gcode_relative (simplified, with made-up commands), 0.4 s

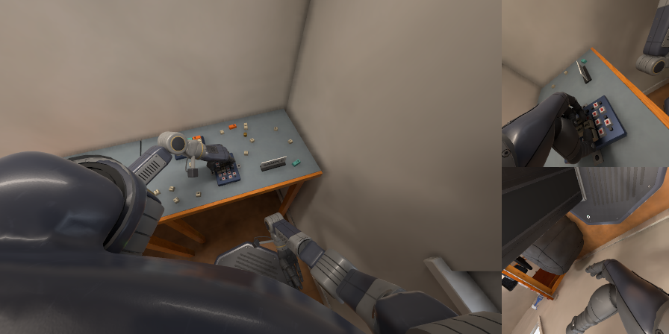R 108 -149 656, -73 -62 27, -19 -19 -96, 96, tips 15 -12 123, 21 106 124, 4 106 125, -13 107 122, -28 104 102. L 397 252 830, 3 -4 -100, -65 75 -6, 9, tips 18 -29 107, 18 -63 109, 7 -44 67, -10 -42 59, -21 -40 54. Base. Camera 96 25 1438, 49 18 -86, 34 -94 0

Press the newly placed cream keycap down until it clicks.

T2 G91 G1 X-1.2 Y0.9 Z6.0 A2.5 B2.1 C0.1 S8.6
T2 M100 (thumb) -0.1 -1.9 -1.0
T2 M100 (index) -0.1 -1.6 -1.0
T2 M100 (middle) 0.0 0.0 6.1
T2 M100 (ring) -0.6 0.6 4.5
T2 M100 (little) -0.6 -0.5 2.8
